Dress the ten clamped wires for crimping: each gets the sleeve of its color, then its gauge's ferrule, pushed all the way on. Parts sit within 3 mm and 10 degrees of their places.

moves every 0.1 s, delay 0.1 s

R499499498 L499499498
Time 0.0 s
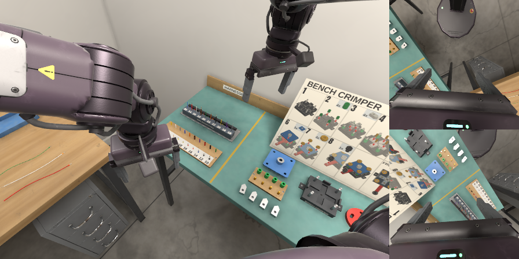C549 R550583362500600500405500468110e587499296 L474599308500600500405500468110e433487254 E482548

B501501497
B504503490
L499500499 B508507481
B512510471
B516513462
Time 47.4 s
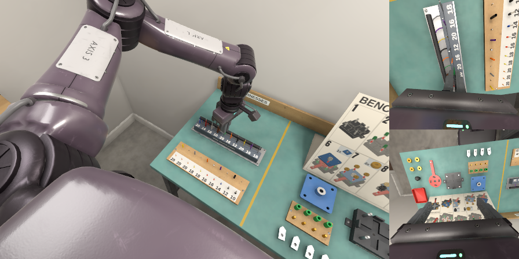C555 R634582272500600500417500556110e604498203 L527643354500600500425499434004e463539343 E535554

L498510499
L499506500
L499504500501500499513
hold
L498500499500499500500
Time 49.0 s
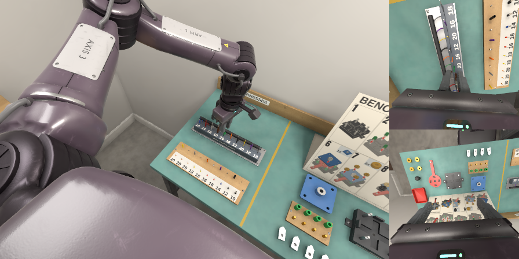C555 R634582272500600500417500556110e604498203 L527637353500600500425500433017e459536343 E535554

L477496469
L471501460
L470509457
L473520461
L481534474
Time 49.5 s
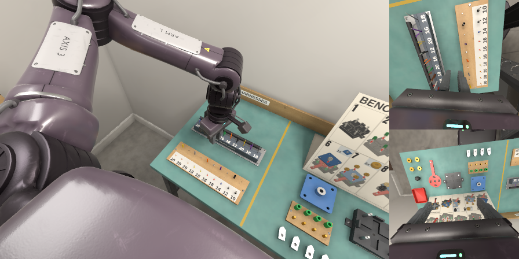C555 R634582272500600500417500556110e604498203 L516637337500600500425500433017e449536343 E535554

L490541487
L496533495
L499520498
L499509499
L499504499
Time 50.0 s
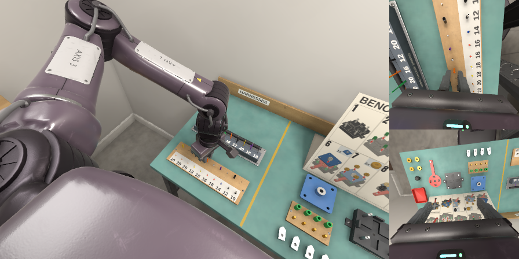C555 R634582273500600500417500556110e604498203 L510654329500600500425500433017e449545343 E535554

L499501499
hold
hold
hold
hold
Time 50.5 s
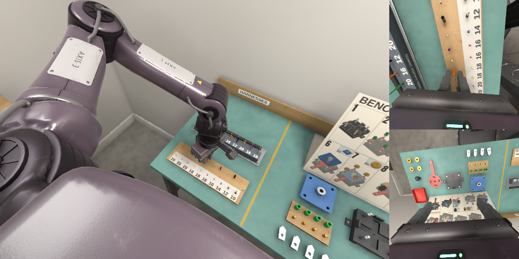C555 R634582273500600500417500556110e604498203 L510655329500600500425500433017e449546344 E535554

L499499499500500500483
hold
hold
hold
hold
hold
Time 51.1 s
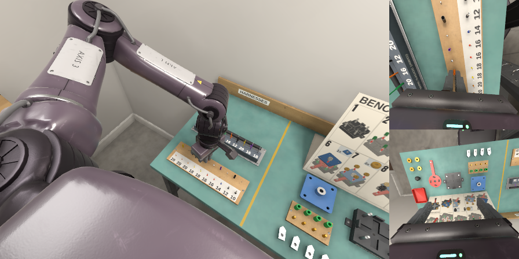C555 R634582273500600500417500556110e604498203 L510655329500600500425500433005e449546344 E535554

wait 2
L499495500
L499487500
L501471501
L504458504e497477497
L513456513
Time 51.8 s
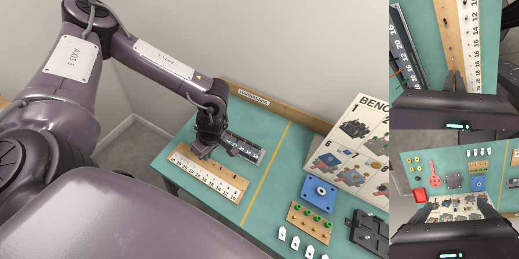C555 R634582273500600500417500556110e604498203 L511646330500600500425500434005e447540343 E535554

L524461523
L534476531
L538490535
L534498532
L527499525
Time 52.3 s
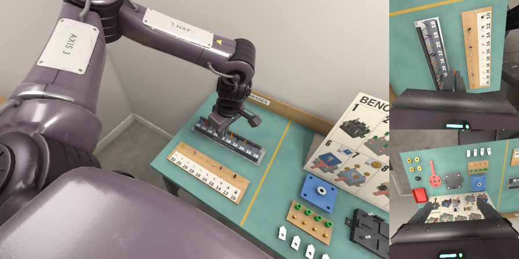C555 R634582273500600500417500556110e604498203 L525632343499600500425499433005e457534343 E535554

L515501514
L505504505
L499505501
L498505500
L499504500
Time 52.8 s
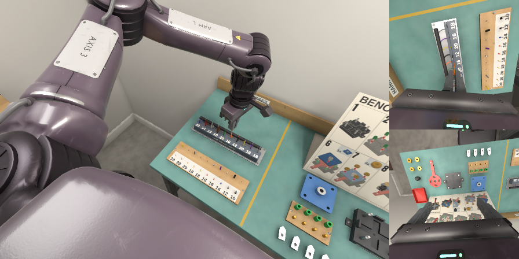C555 R634581272500600500417500556110e604498203 L533634351500600500425500433005e465536342 E535554

L499503500
L499502499
hold
hold
hold
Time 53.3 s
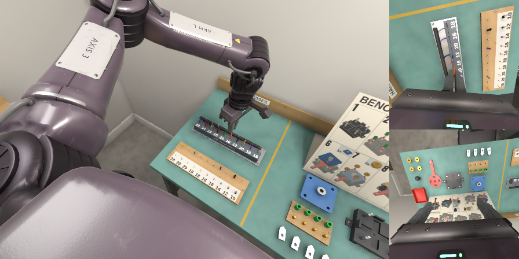C555 R634582272500600500417500556110e604498203 L533635351500600500425500433005e465536342 E535554

L499500500
L499502500
L499505499
L499506499
L498507500
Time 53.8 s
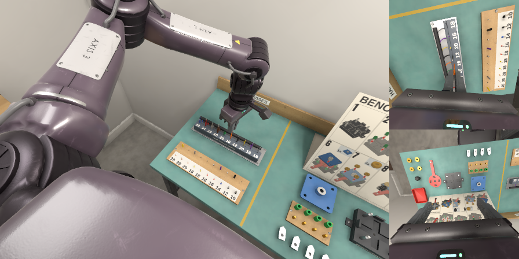C555 R634582272500600500417500556110e604498203 L533637350500600500425500433005e465537343 E535554

L498507500
hold
L499501499
hold
hold
L498504499
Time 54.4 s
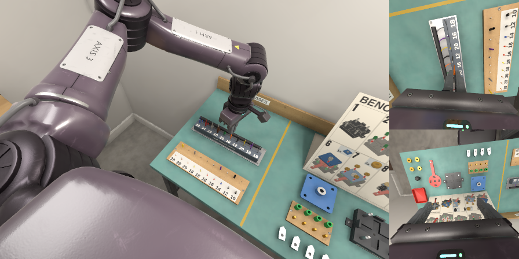C555 R634582272500600500417500556110e604498203 L533639351500600500425500433005e466539343 E535554

L498509499
L499513500
L499514500
L499513499
L499509499
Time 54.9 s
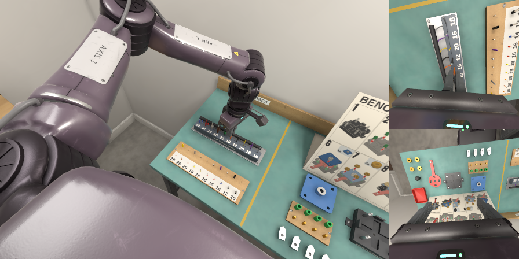C555 R634582272500600500417500556110e604498203 L533645351500600500425500433005e467541343 E535554

L499506499
L499504499500501500513
hold
hold
hold
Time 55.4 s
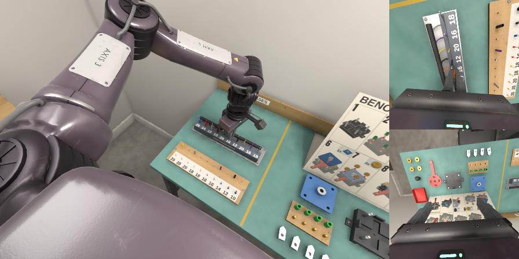C555 R634582272500600500417500556110e604498203 L533648351500600500425500434010e468543343 E535554

L498500500
hold
hold
L499499499
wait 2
L499493500
